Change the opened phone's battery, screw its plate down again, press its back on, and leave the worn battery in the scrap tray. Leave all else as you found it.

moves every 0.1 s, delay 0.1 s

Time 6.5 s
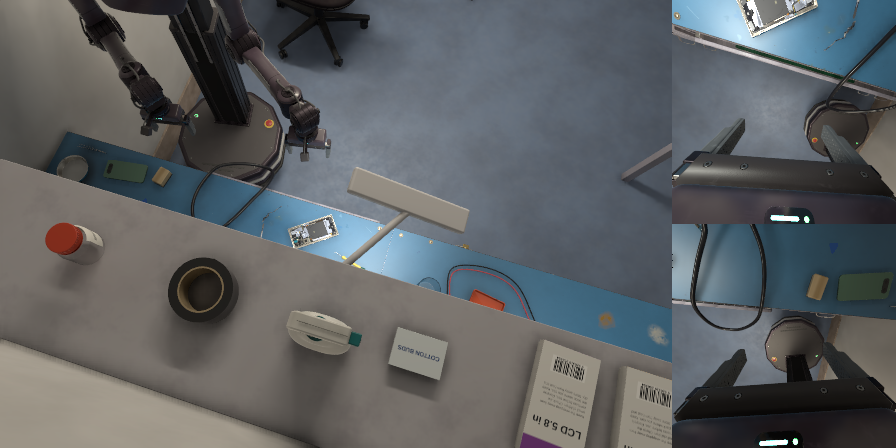C573 R370811417500600500401500511110e318781487 L477820404500600500401500511110e426782477

R499499501 L499499501
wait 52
L499498500
L499496497498501498500
L498492490496503496500
L496487482495505494500
L495481474492508492500
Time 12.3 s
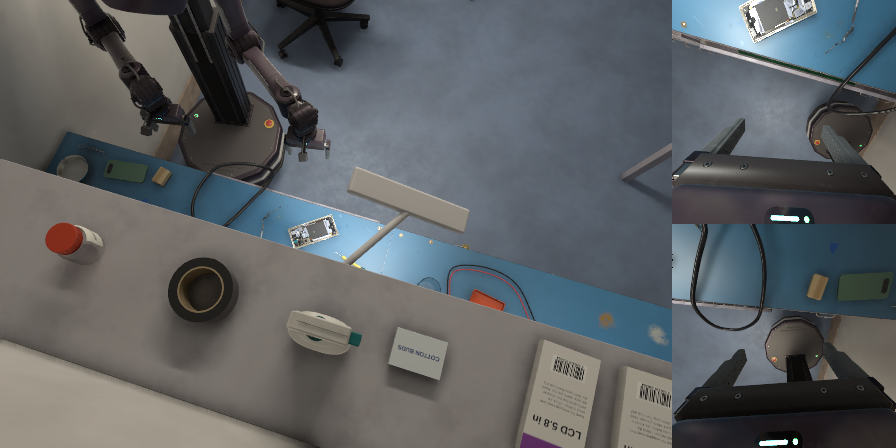C573 R370811417500600500401500511110e318781487 L476817399505600495401506515110e426782477

L491475466489510490500
L485469459487512489500
L477463455484515488500
L467457451481517488500
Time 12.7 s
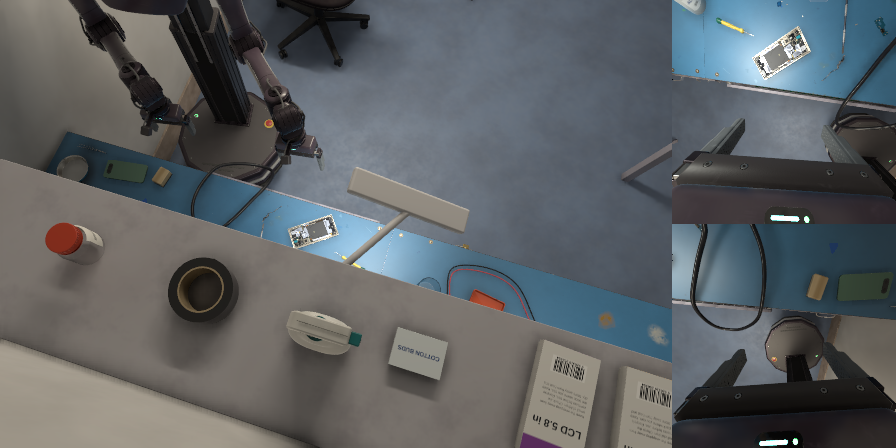C573 R370811417500600500401500511110e318781487 L472807384517596478407523528110e429781476

L454453450480520488500
L439448451478523488500
L427444457476526489500e511497495
L427442465477529487500e520494492
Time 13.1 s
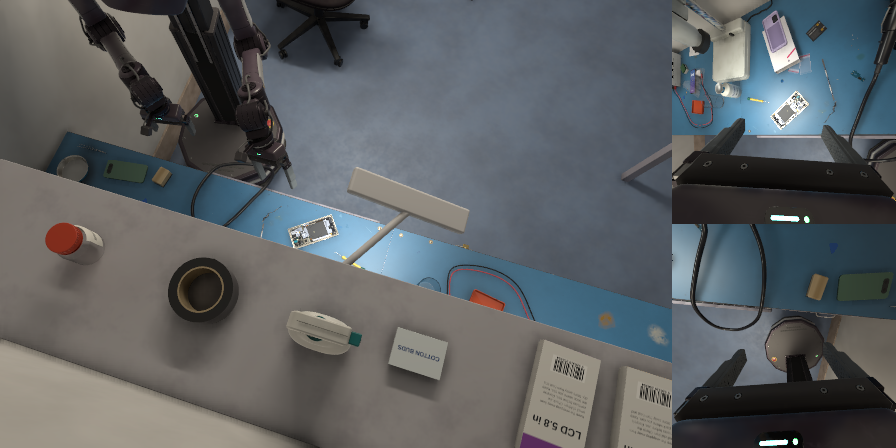C573 R370811417500600500401500511110e318781487 L449786362521580444426551543110e434780474

L443447474481529483500e532489488
L459457483485527480500e539484488
L464468490488526478500e540480489
L463478496490526478500e541477490
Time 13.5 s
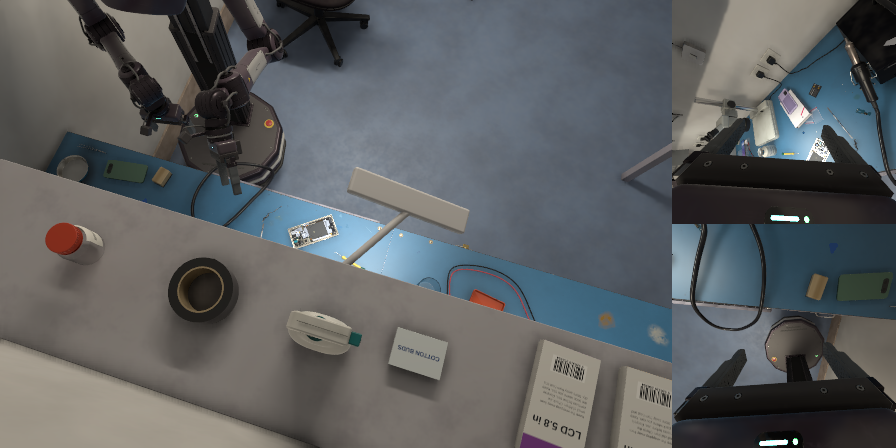C573 R370811417500600500401500511110e318781487 L424764350509555417471581551110e451773470

L460486503492528477500e540473489
L458489510494530474500e538469487
L460493516495531470500e536464485
L466500521496531467500e534461487
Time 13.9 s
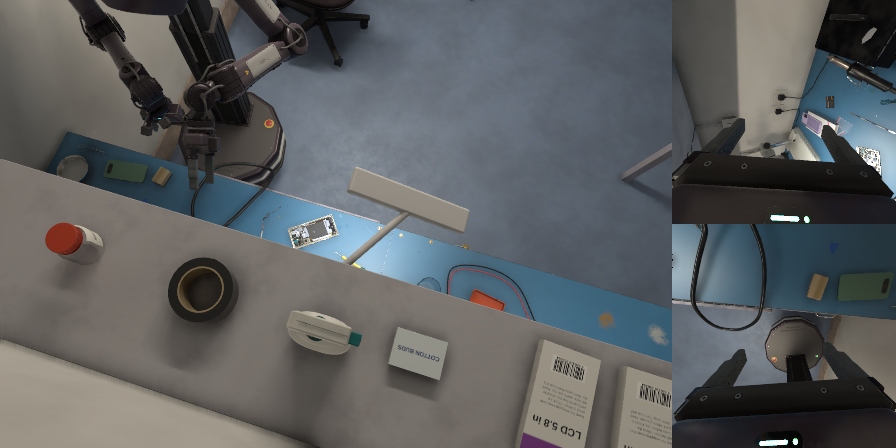C573 R370811417500600500401500511110e318781487 L406759354491547412527586544110e468759464

L476509525498530467500e531459490
L487517528500527468500e529458493
L499523530502525469500e526459498
L509527531504522471500e522461502
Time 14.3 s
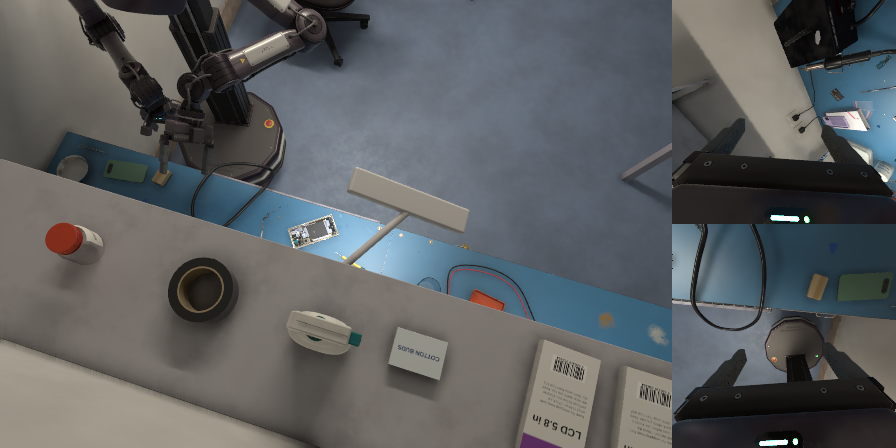C573 R370811417500600500401500511110e318781487 L400766365480555419578559521110e481741462

L517528532505519474500e518463506
L523527532507516476500e517465507
L527525531508514479500e513468509
L528522529508511482500e510472510
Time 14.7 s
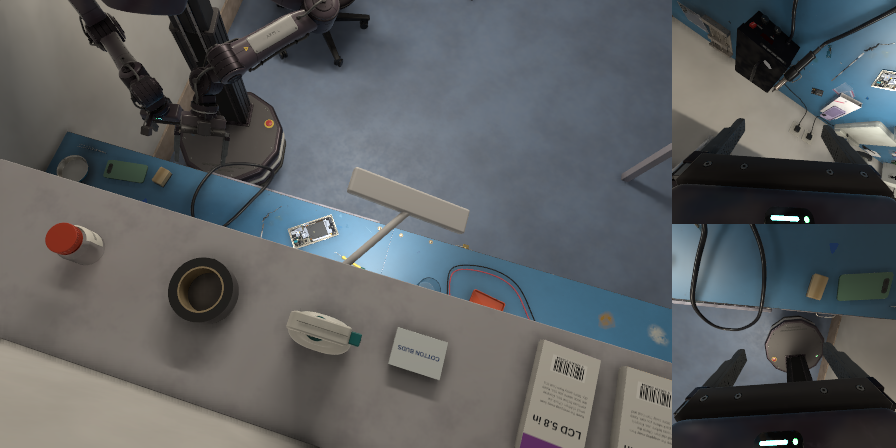C573 R370811418500600500401500511110e318781487 L408777377482568429596529504110e488725466

L528519527507509484500e507475510
L526515524507508487500
L523512522507506489500
L518509518505504492500
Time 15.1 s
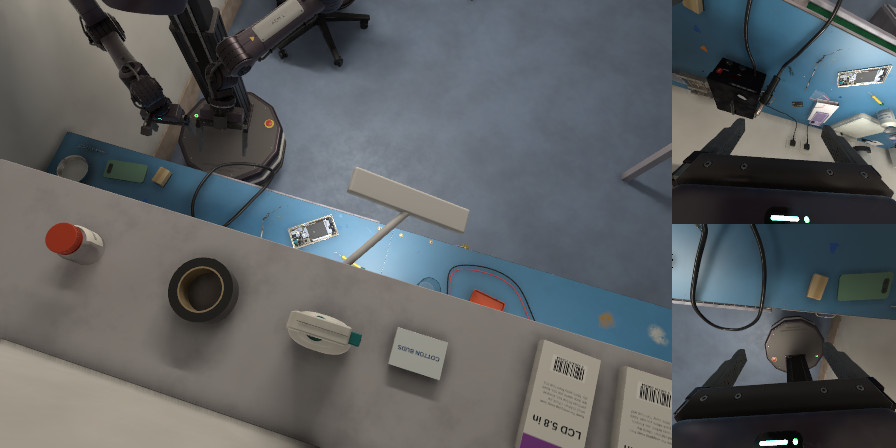C573 R370811417500600500401500511110e318781487 L421786389491580440600506492110e491715471

L513506514504503494500
L508503509
L503501505501500498500
L500500503501500499500
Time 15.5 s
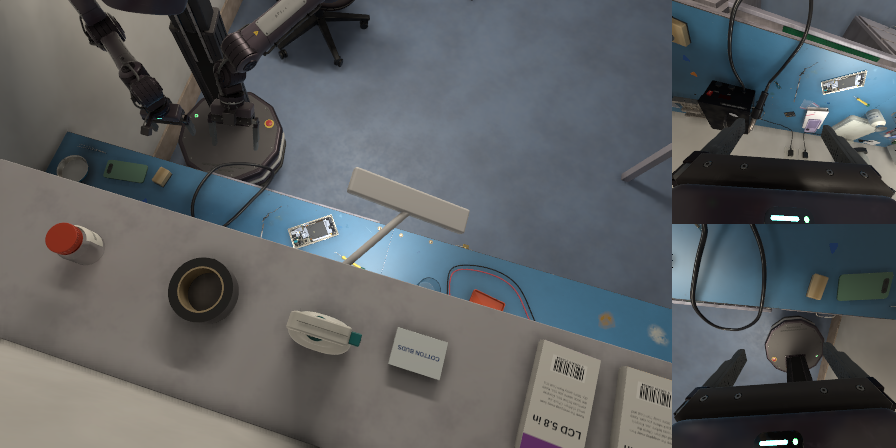C573 R370811417500600500401500511110e318781487 L426788394494582444599500489110e492713473

L499499501
hold
hold
L499499501
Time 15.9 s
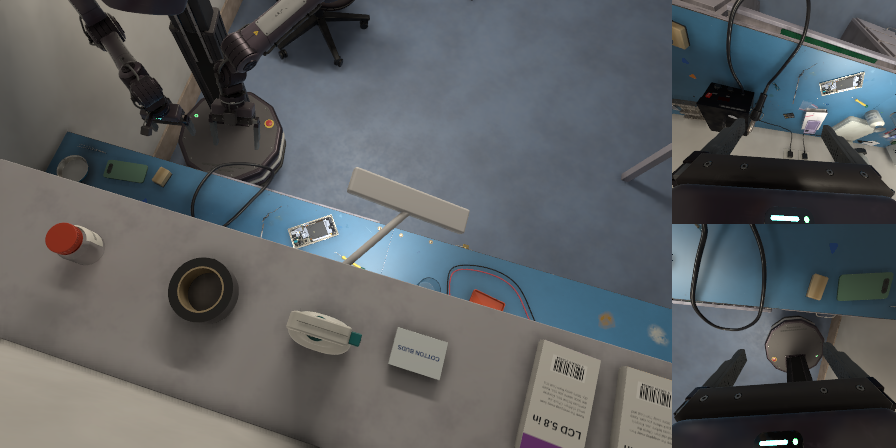C573 R370811417500600500401500511110e318781487 L426788394494583444599500489110e492713473

hold
L498498502
hold
hold
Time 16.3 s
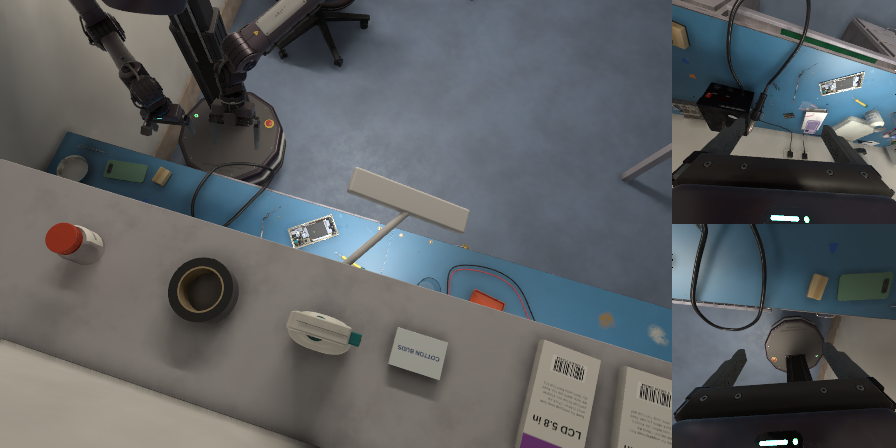C573 R370811417500600500401500511110e318781487 L426788394494583444599500489110e492713473

hold
hold
hold
hold
hold
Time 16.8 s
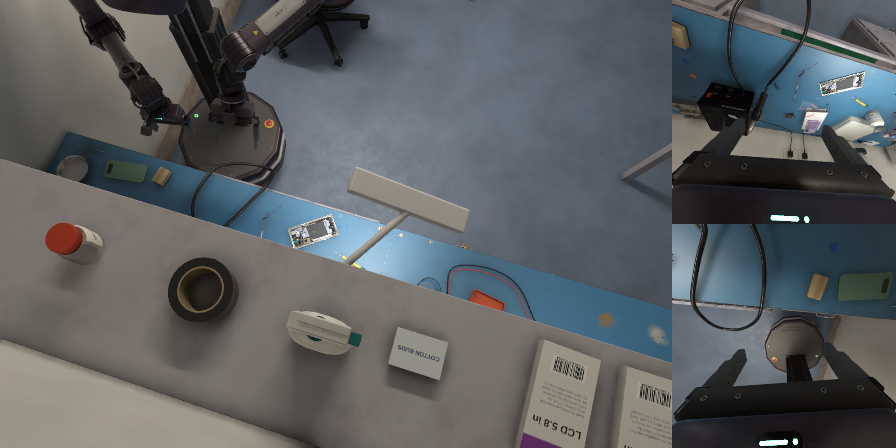C573 R370811417500600500401500511110e318781487 L426788394494583444599500489110e492713473

hold
hold
hold
hold
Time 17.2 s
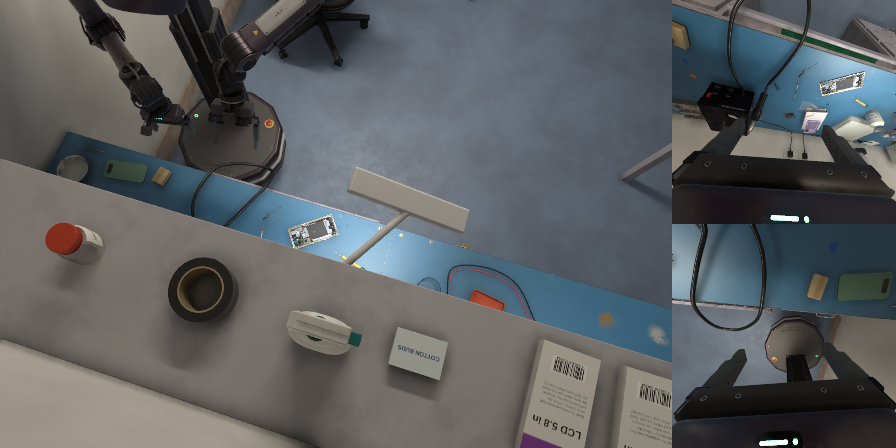C573 R370811417500600500401500511110e318781487 L426788394494583444599500489110e492713473

hold
hold
hold
hold
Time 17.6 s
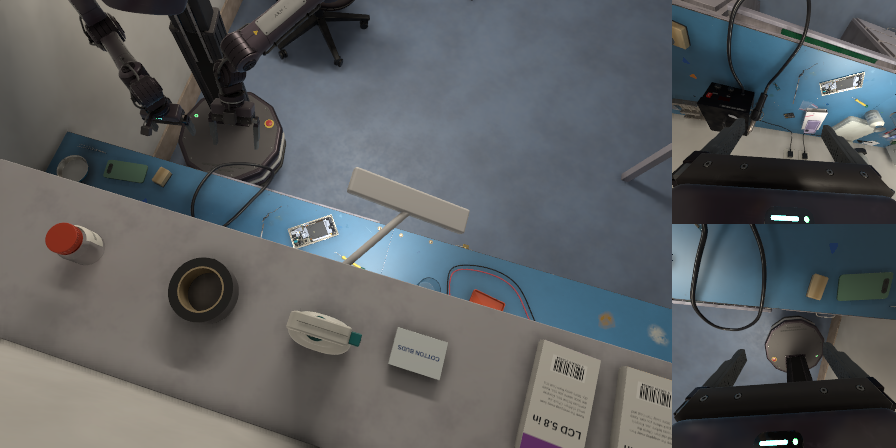C573 R370811417500600500401500511110e318781487 L426788394494583444599500489110e492713473

hold
hold
hold
hold
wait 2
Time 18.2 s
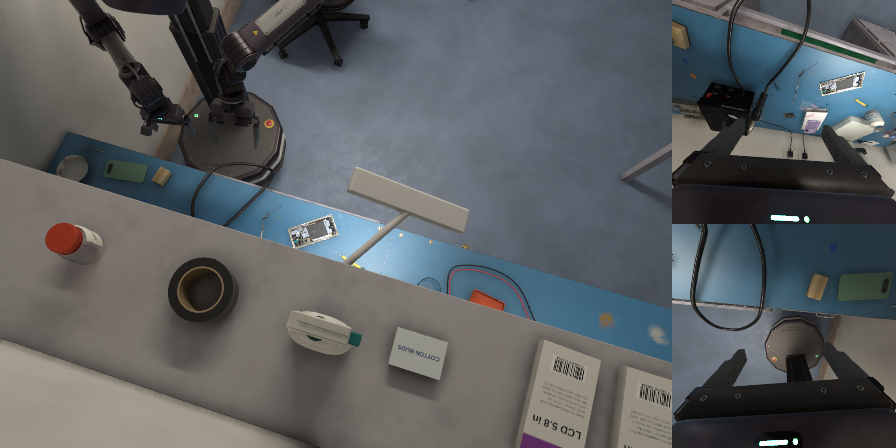C573 R370811417500600500401500511110e318781487 L426788394494583444599500489110e492713473

hold
hold
hold
L497507506505500499500
L494518512510500499500
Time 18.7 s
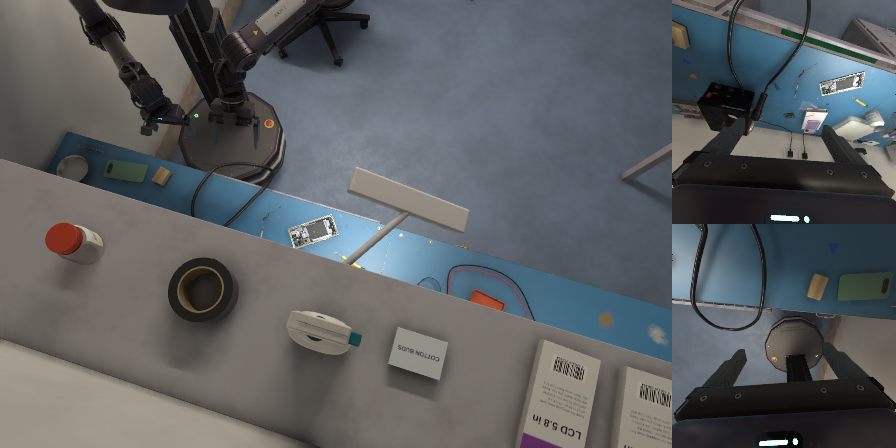C573 R370810418500600500401500511110e318781487 L425789395494584447599500489110e492715471

R499500501 L492533517516500498500e489529477
L491546522521500497500e483536471
L490554523522500497500e480538472
L490558523521500497500
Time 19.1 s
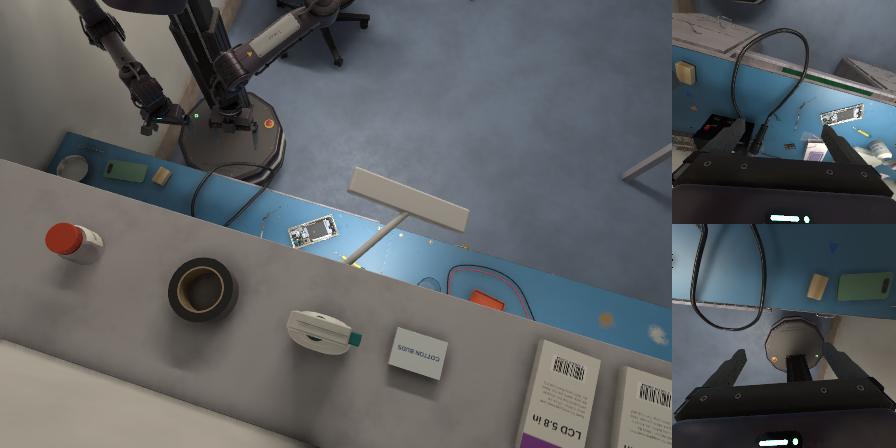C573 R370811417500600500401500511110e318781487 L421812404497597477599500489110e485729461

L491557521519500497500
L492552518516500498500
L495539514511500499500
L497524510507500499500
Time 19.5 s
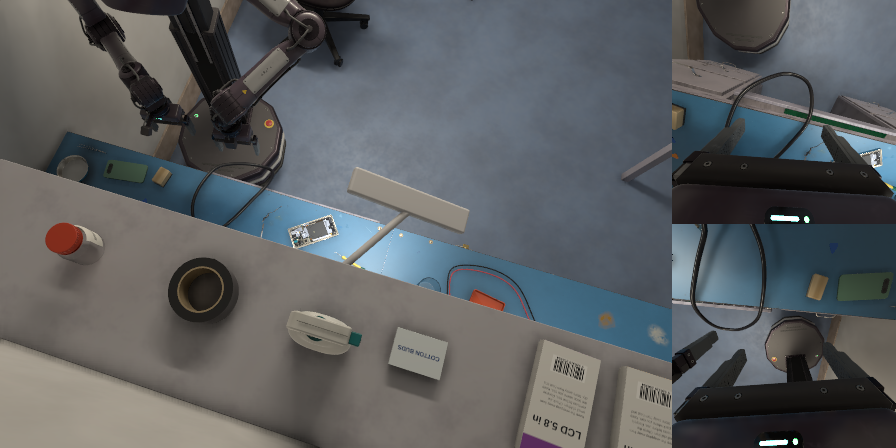C573 R370811417500600500401500511110e318781487 L418831410499600497599500489110e476742454

L498511504
hold
L499499501
hold
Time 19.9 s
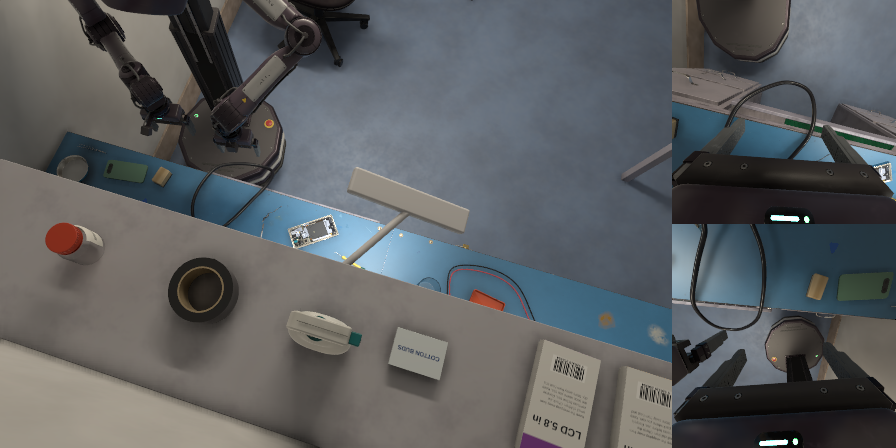C573 R370811418500600500401500511110e318781487 L418834411500600500599500489110e475744453

hold
hold
Re496500495
Re493499492
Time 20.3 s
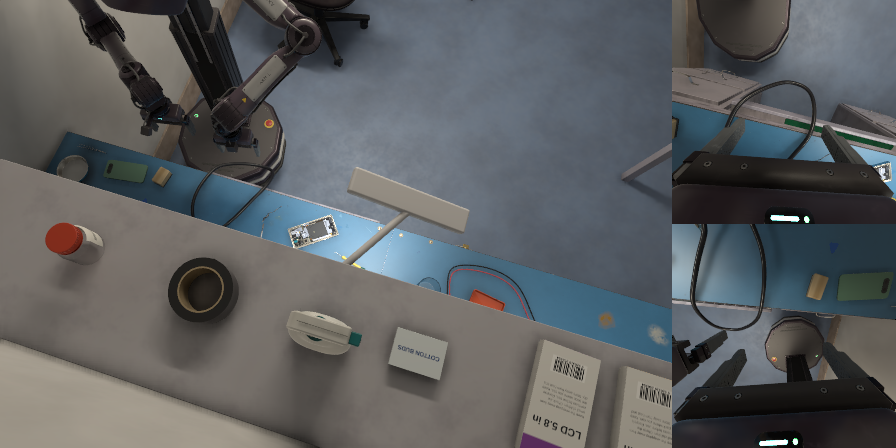C573 R370811418500600500401500511110e317781487 L418834411500600500599500489110e475744453

Re493499492
hold
hold
hold
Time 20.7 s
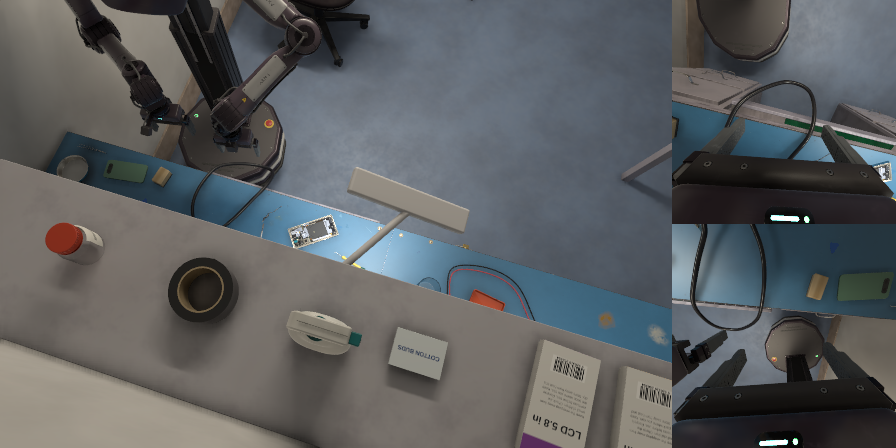C573 R370811418500600500401500511110e315781485 L418834411500600500599500489110e475743453

B500501500
B501505499
B502510498
B503515497
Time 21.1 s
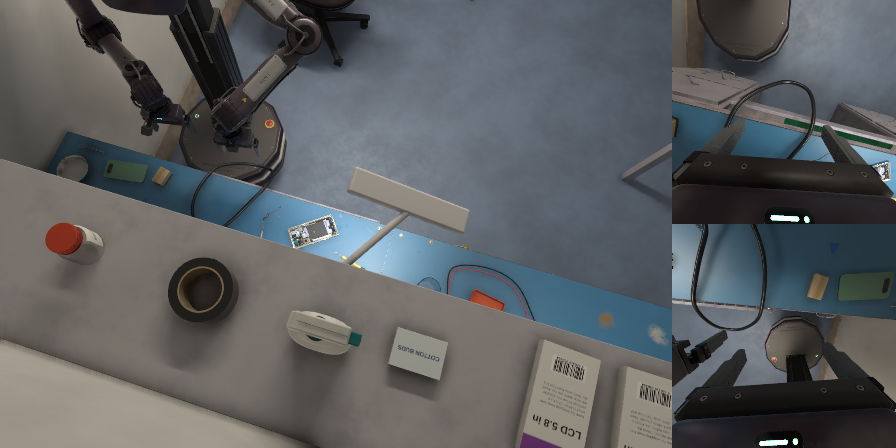C573 R372811417500600500401500511110e317781484 L420834410500600499599500488110e477743452

B504520497
B505526496
B506530495
B507534494
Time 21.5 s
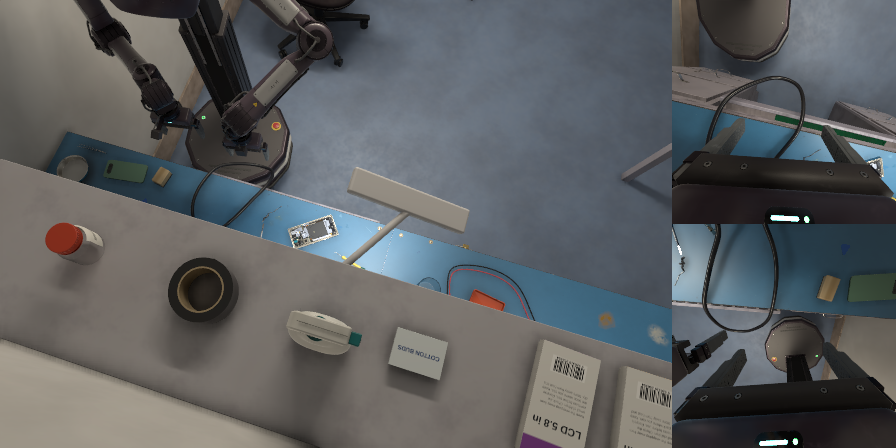C573 R383811413500600500401500513110e327781482 L431834406500600499599500487110e487743448

B508538493
B509543492
B510546492
B511549492
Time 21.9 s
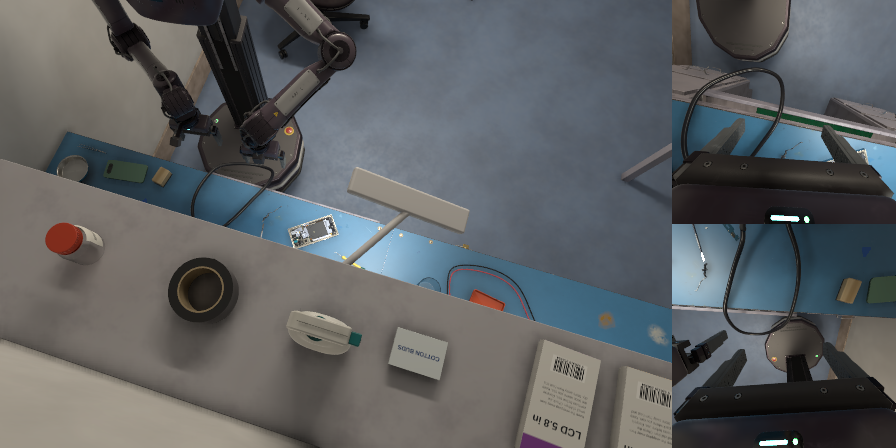C573 R397811407500600500401500515110e344781477 L444834399500600499599500485110e503743439

B511552491
B511554490
B511556490
B512558490
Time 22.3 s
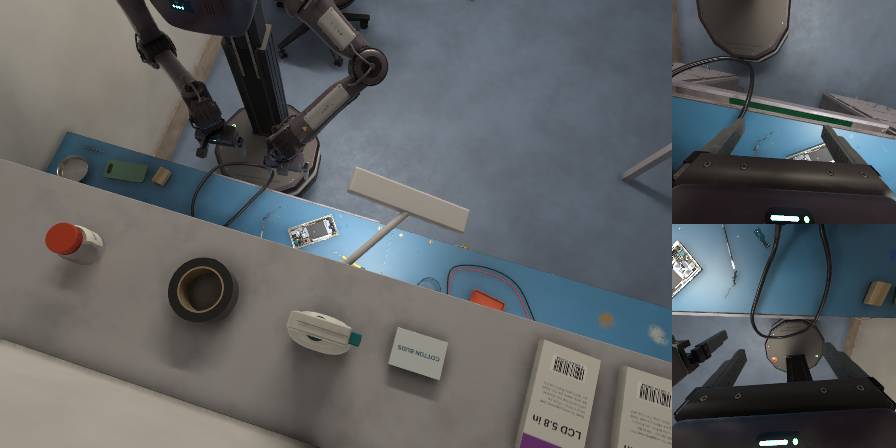C573 R420811397500600500402500518110e367781470 L467834387500600499598500482110e524743427

B512559490
B513559490
B513560490
B513560489
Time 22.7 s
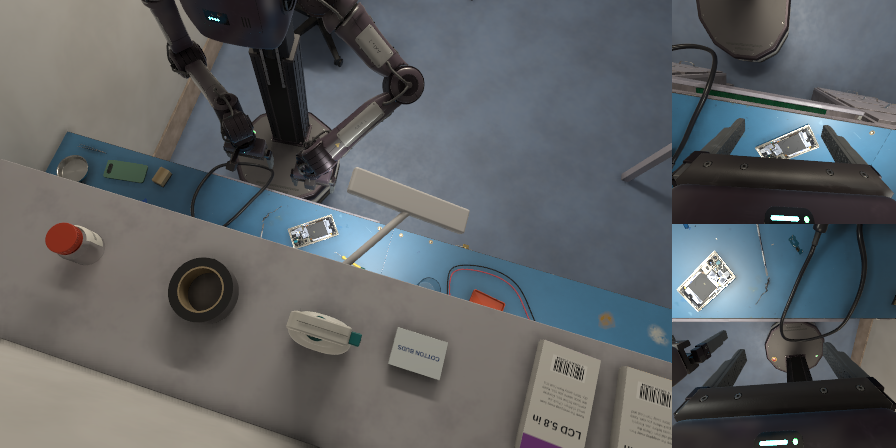C573 R442811387500600500402500521110e391781461 L489834375500600500598500479110e547743413

B512559489
B512558490
B512556490
B511554490
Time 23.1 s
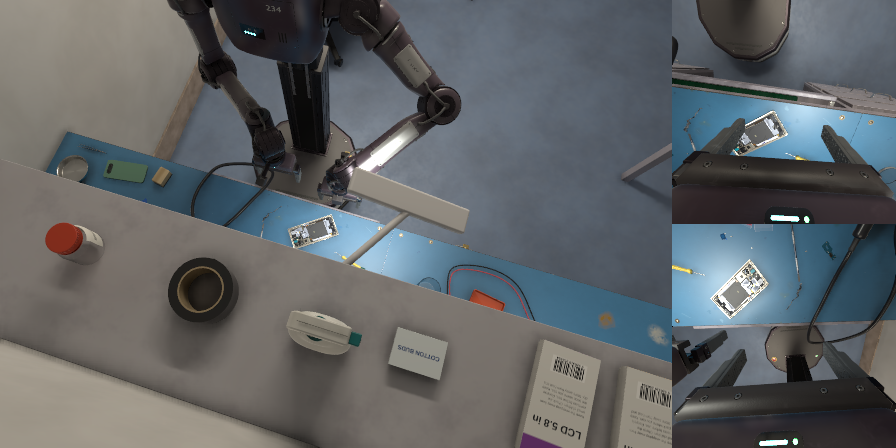C573 R460811378500600500403500524110e414781452 L507834365500600499597500476110e569743399

B511552491
B510549492
B510546492
B509543492
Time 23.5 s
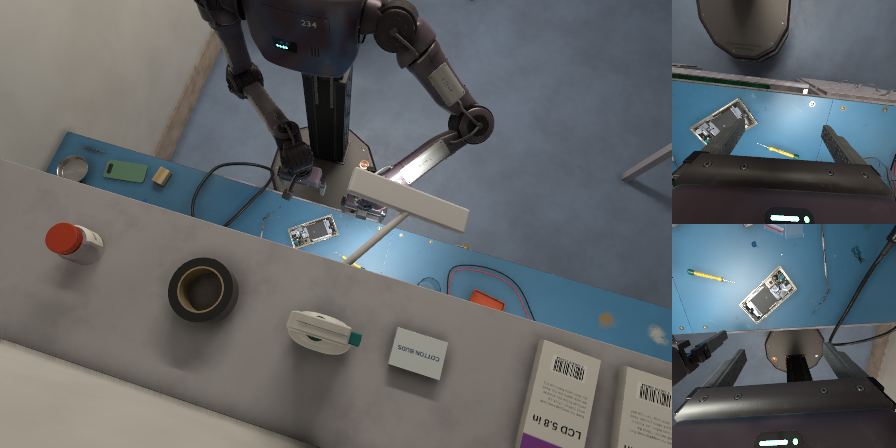C573 R480811367500600500404500527110e434781444 L526834353500600500596500473110e587744387

B508539493
B507535494
B506530495
B505526496
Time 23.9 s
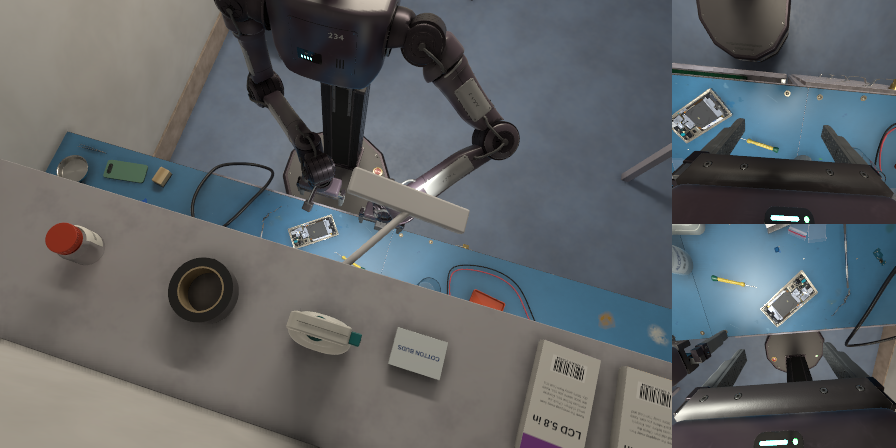C573 R490811361500600500404500528110e448781437 L537834346500600500596500471110e600744377

B504521497
B503516497
B502511498
hold
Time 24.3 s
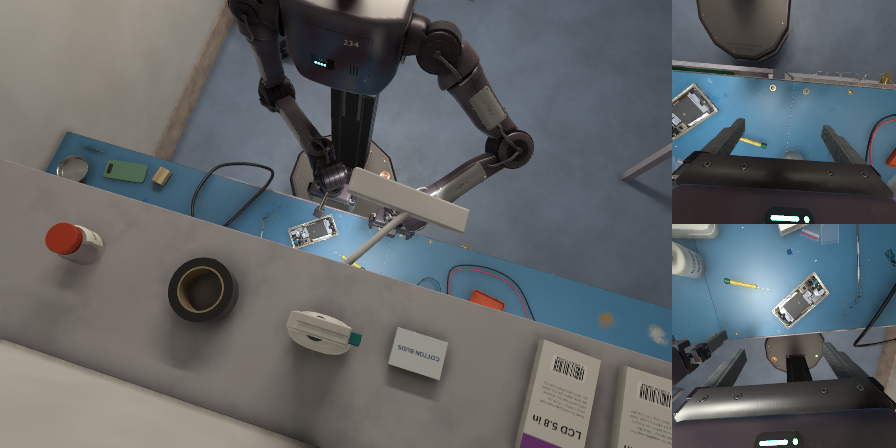C573 R497811357500600500404500529110e455781434 L543834342500600500596500471110e606744373

hold
hold
hold
hold
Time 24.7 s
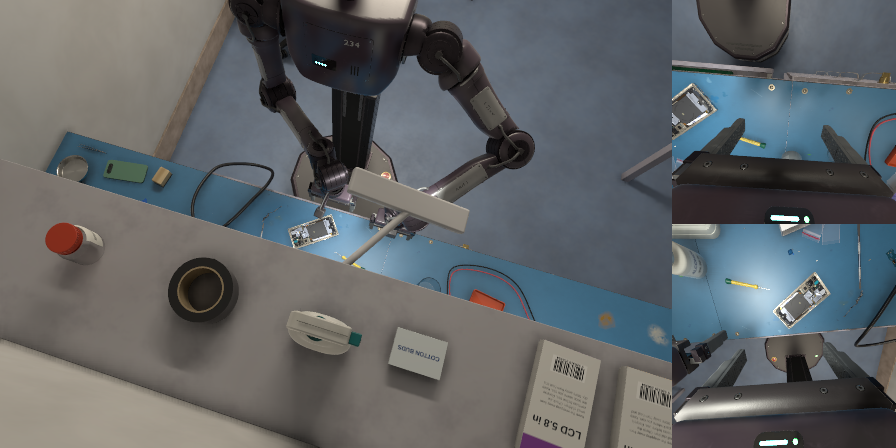C573 R496811358500600500404500529110e455781434 L542834342500600499596500471110e606744373

hold
hold
hold
hold
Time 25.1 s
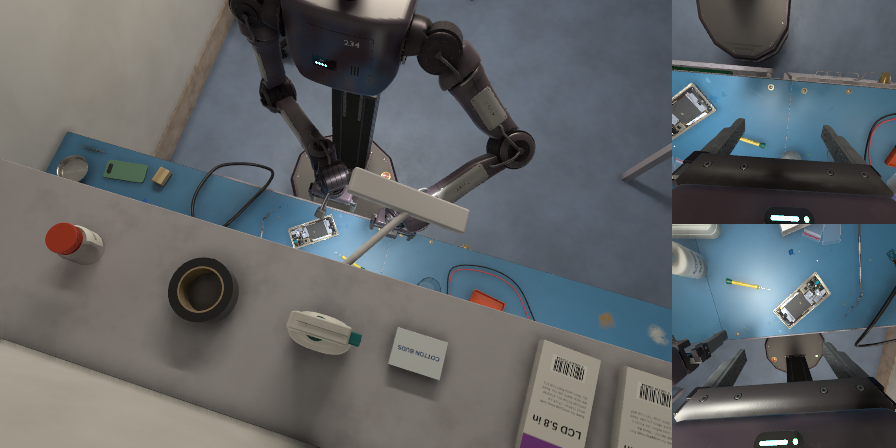C573 R497811357500600500404500529110e455781434 L543834342500600500596500471110e606743373

hold
hold
R499498499499499500500
R499495493496496502500
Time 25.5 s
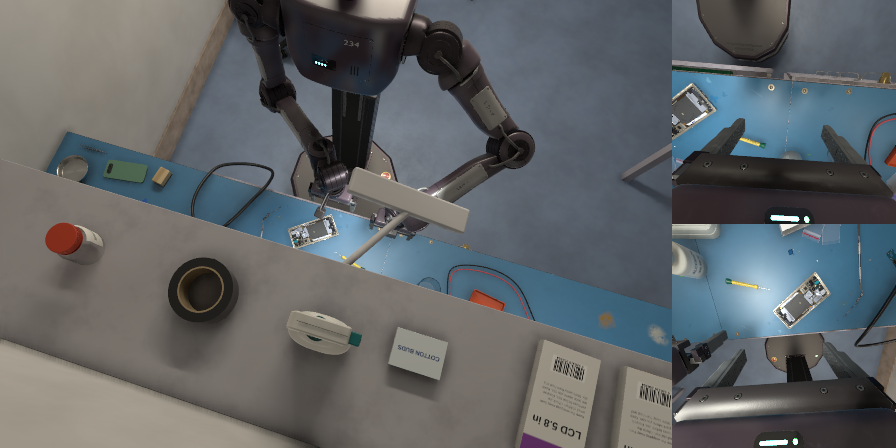C573 R496810357499600499404500528110e455781434 L542834342500600500596500471110e606743373

R498491486492492503500
R497487480488488504500
R497482475485484506500
R498477471482480508500
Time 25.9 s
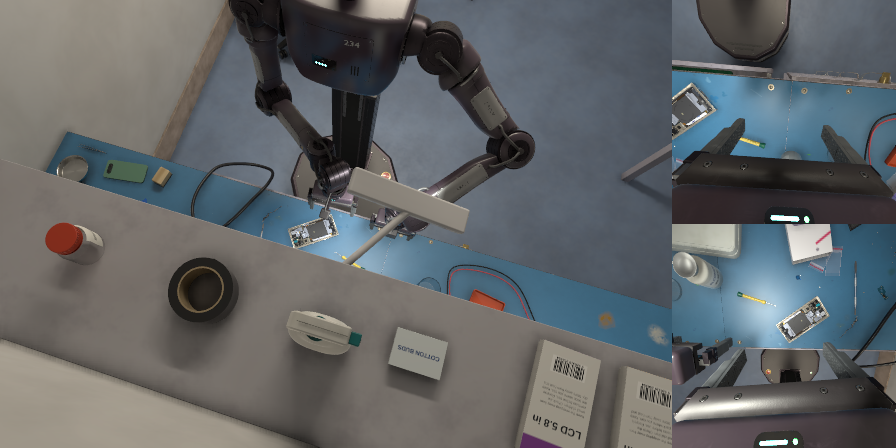C573 R496805348495598482401497511110e450780429 L542834342500600500596500471110e606743373

R500473468480477510500
R502469467479473512500
R505467468478469515500
R509466473478466517500
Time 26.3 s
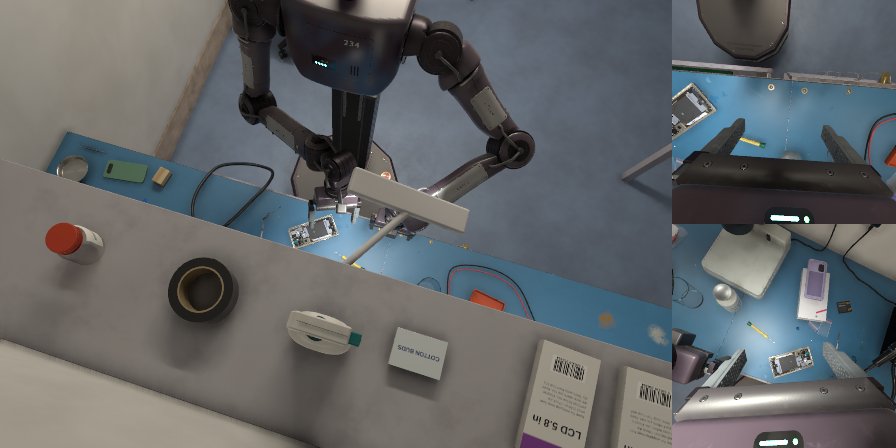C573 R498790332492583445409471470110e438775418 L542834342500600500596500471110e606743373

R511467479479464519500
R512471485481463521500
R511478493484462523500e466469476
R507485500487461526500 L500499501
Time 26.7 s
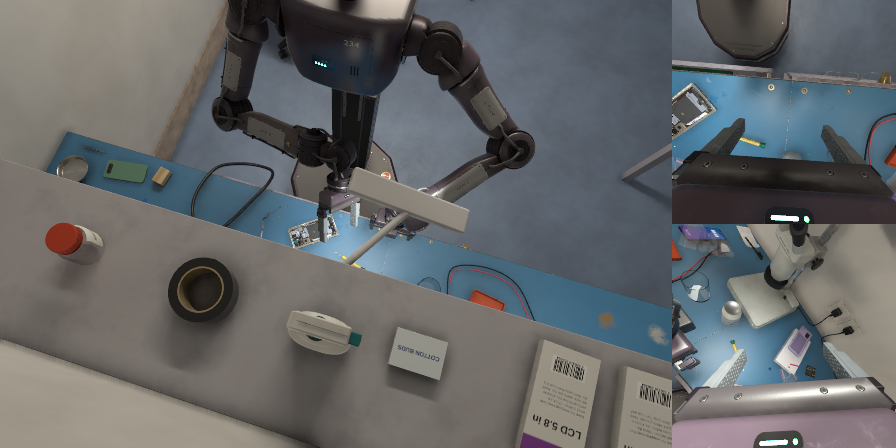C573 R503779326506564424453434441110e422763407 L542834342500600500596500471110e606743373

R500494506490462528500e464461482
R492503511493464529500e465458485
R482510515497466530500e467457490
R471516519501469531500e470457495
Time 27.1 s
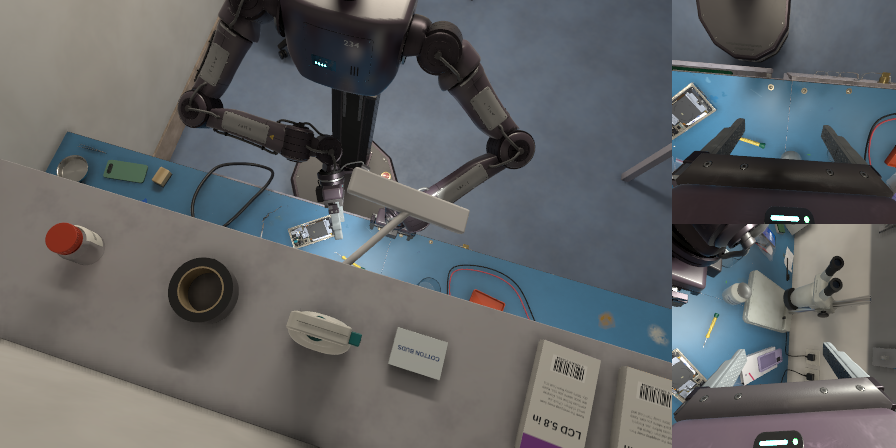C573 R499781330519562424513422439110e407744400 L542834342500600500596500471110e606743373

R460518521505473530500e473456498
R451518522507477529500e475457502
R445516523509480527500e477459507
R442512524511483525500e480463510
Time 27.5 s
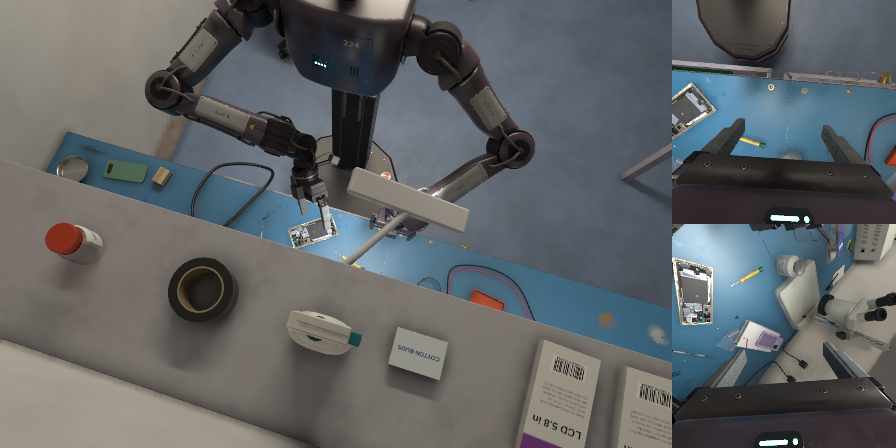C573 R476789340512578439570449449110e395725402 L542834342500600500596500471110e606743373

R441508525512487523500e484465510
R442505526512490521500e487467510
R447502525512493518500e489474510
R453499523511495515500e491478510
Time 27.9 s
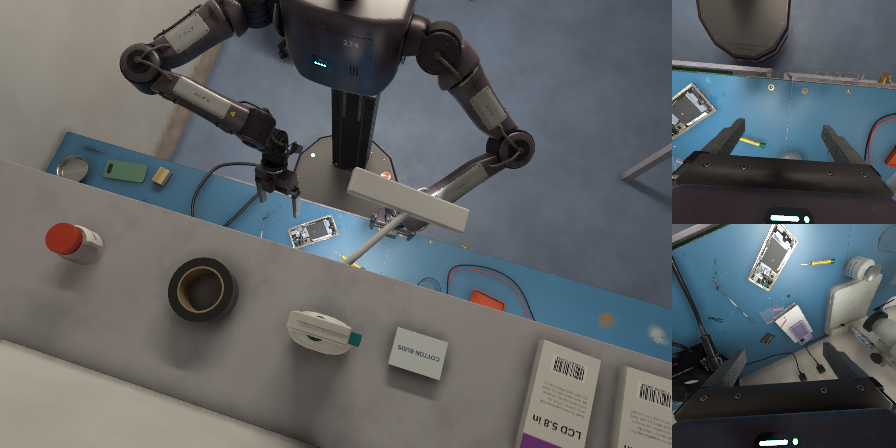C573 R454791349497588452586478454110e388712407 L542834342500600500596500471110e606743373

R460497522509497512500e493481510
R467497519508498509500e494485508
R476497515507499507500e496490507
R484497510504499504500e498494503 Le498501499
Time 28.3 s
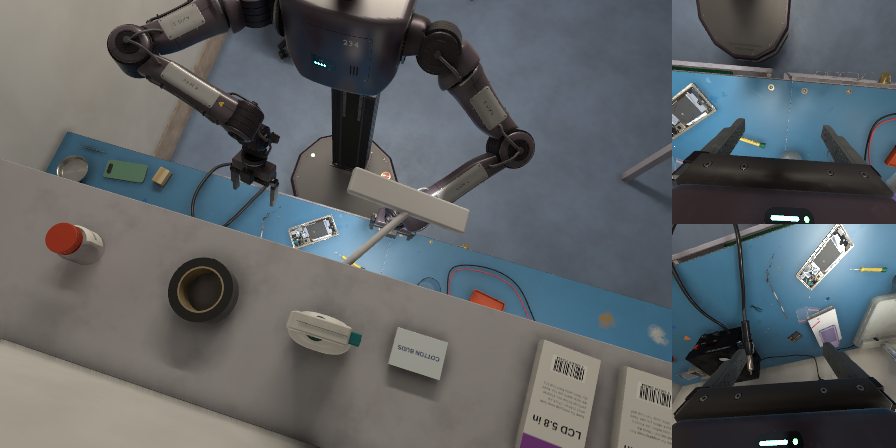C573 R438790357485592463590497457110e385705412 L542834342500600500596500471110e606742373

R492499506502500502500
hold
hold
R500500501
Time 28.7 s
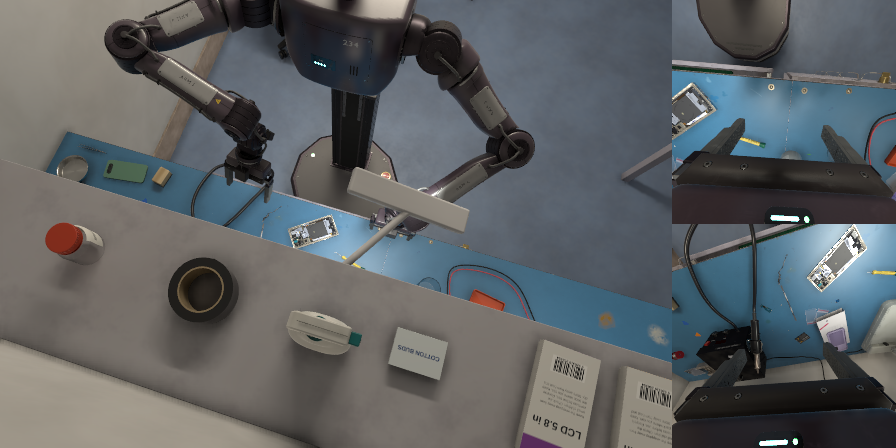C573 R436790358483592465590500457110e385704412 L542834342500600500596500471110e606743373

hold
hold
R500500501
R500502501e501503498 Le499503498
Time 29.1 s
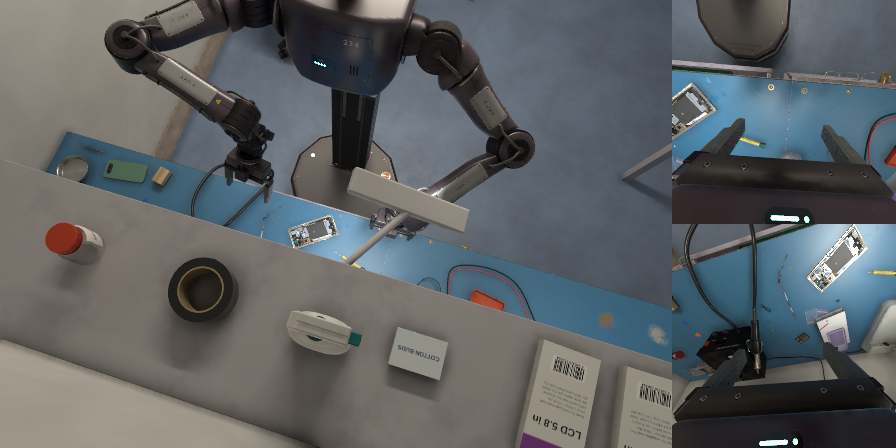C573 R436790358483592465590500457110e385704412 L542834342500600500596500471110e606743373

R500506501e501507497 L500499501
R500508501e501510499 Le500507498
R500510501e500512499 L500498501e500508498
R500513502e500514499 Le500510498
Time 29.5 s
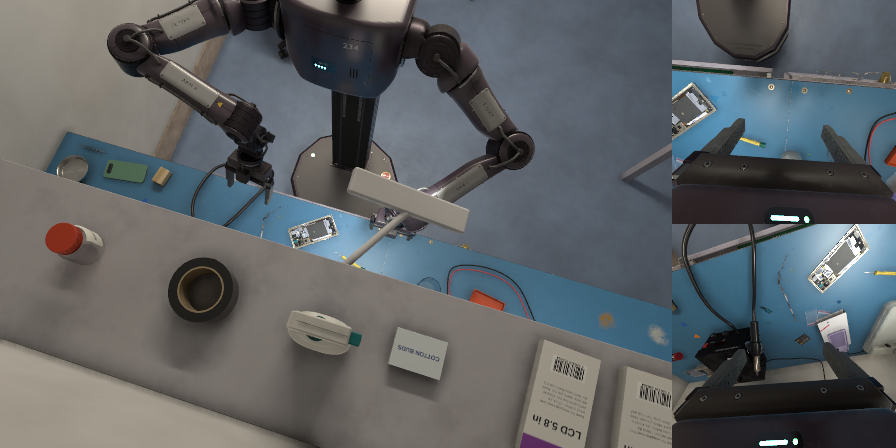C573 R436795358483592465590500457110e385708412 L542834342500600499596500471110e607746373

R500515502e501516499 Le500512497
R500516501e501518499 Le501513496
R500518501e501519499 Le500514496
R500519501e500520499 Le500512496
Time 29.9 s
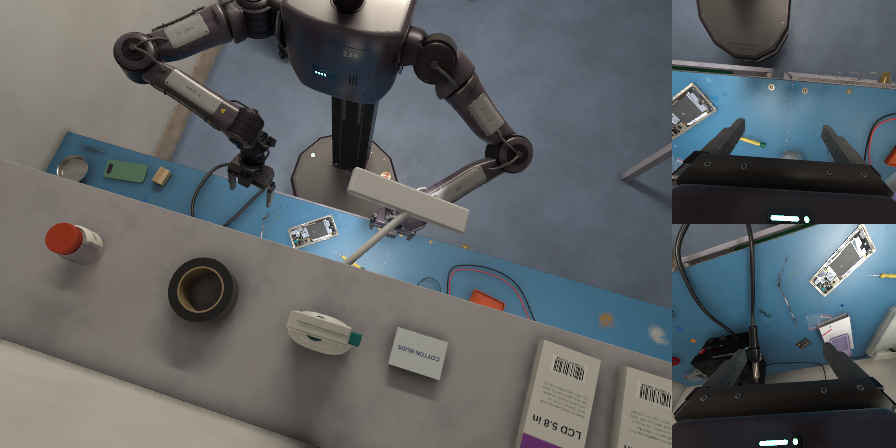C573 R436802358483592465590500457110e385715412 L542834342500600499596500471110e608751372

R500520501e500521499 Le501505493
R500520501e500521499 L500499501e501499490
R500520501e501520499 Le501498489
R500520501e501520499 Le501499490
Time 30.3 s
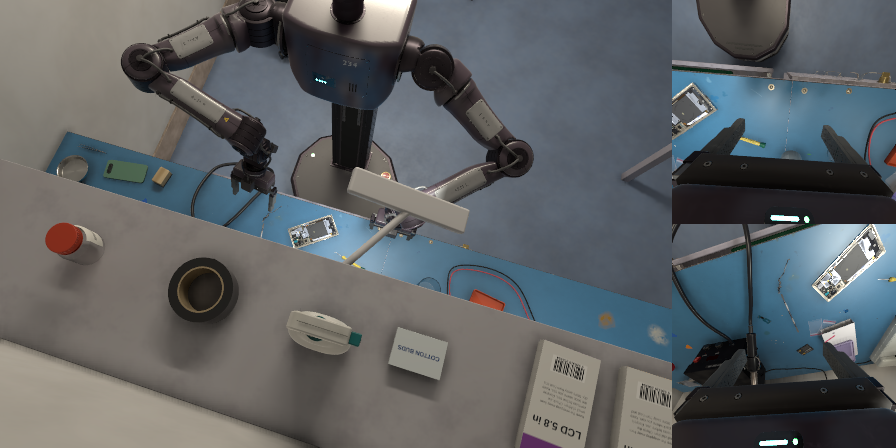C573 R436811358483592465590500457110e385724412 L542834342500600499596500471110e609751369

R500519501e500521500 Le500501491
R500517502e500521500 Le500502493
R500516502e500519500 Le500502494
R500514501e500516499 Le499501495
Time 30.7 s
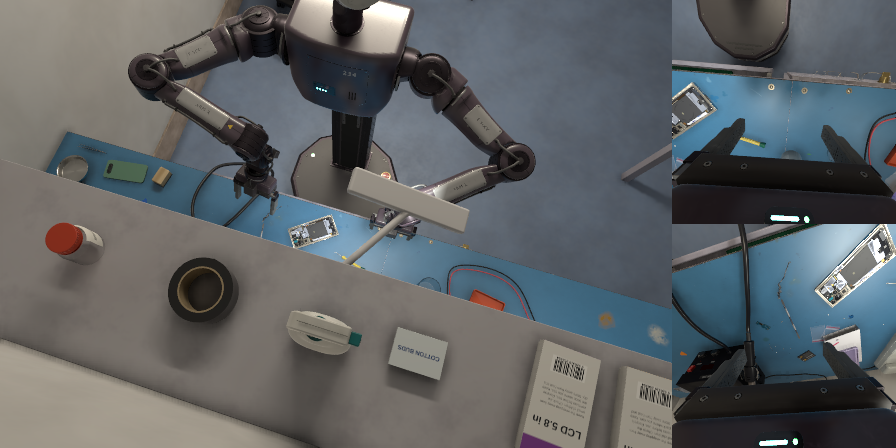C573 R436819358483592465590500457110e385733412 L542834342500600499596500471110e610752366

R500512501e501513499 L500500501e499501496
R499510501e501511499 Le499501497
R500508501e500509499 Le499501497
R500505501e500506500 L500500501
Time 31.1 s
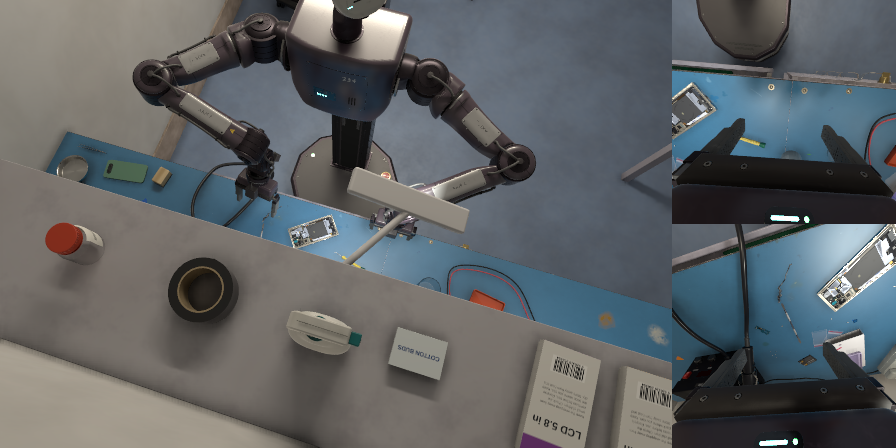C573 R436824358483592465590500457110e385738412 L542834342500600499596500471110e610752365

hold
hold
hold
hold
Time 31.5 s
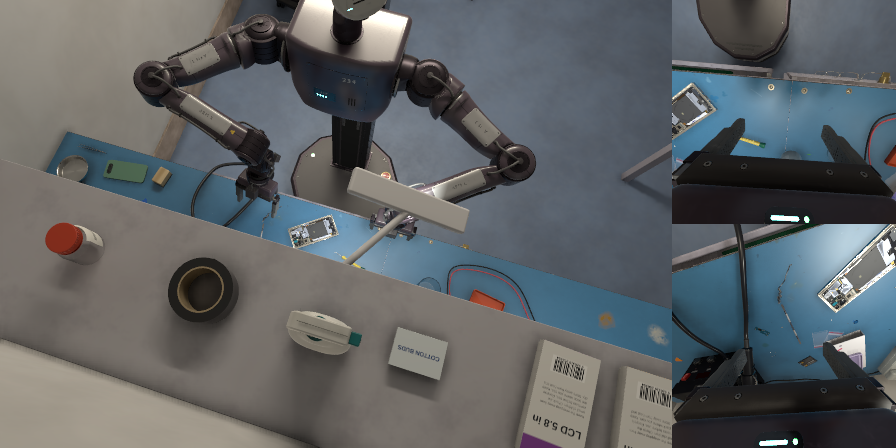C573 R436824358484592465590500457110e385738412 L542834342500600500596500471110e610752365

hold
hold
hold
hold
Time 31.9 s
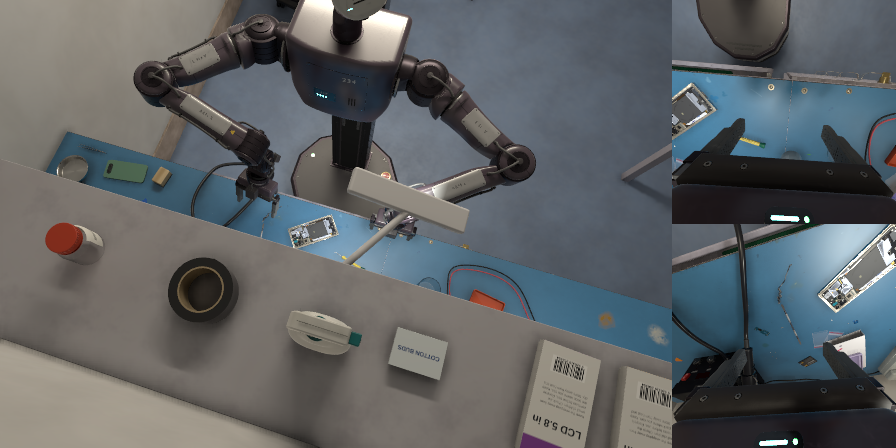C573 R436824358483592465590500457110e385738412 L542834342500600500596500471110e610752365

hold
hold
hold
hold
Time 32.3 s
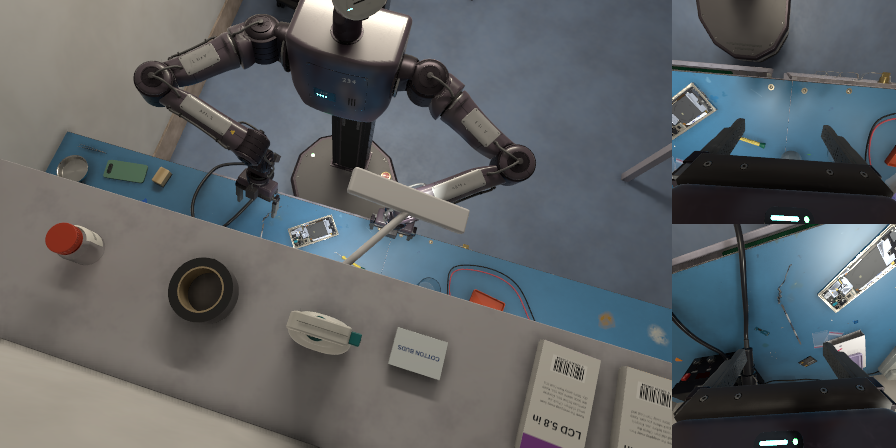C573 R436824358484592465590500457110e385738412 L542834342500600500596500471110e610752365

hold
hold
hold
hold
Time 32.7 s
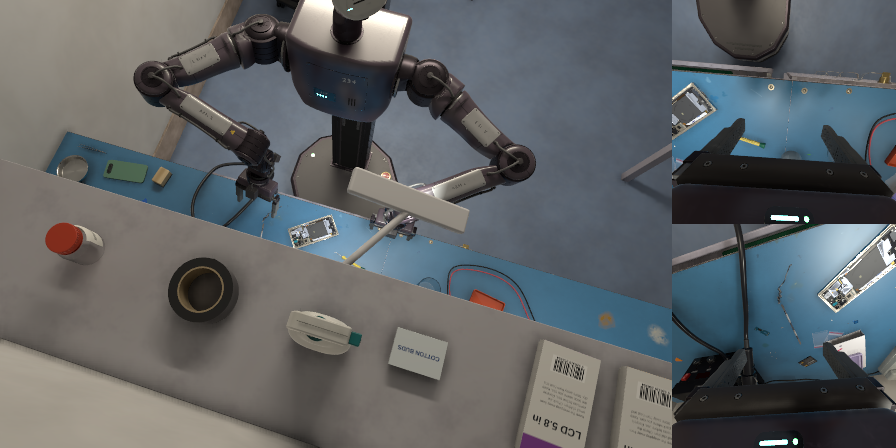C573 R436824358484592465590500457110e385738412 L542834342500600500596500471110e610752365

hold
hold
hold
hold
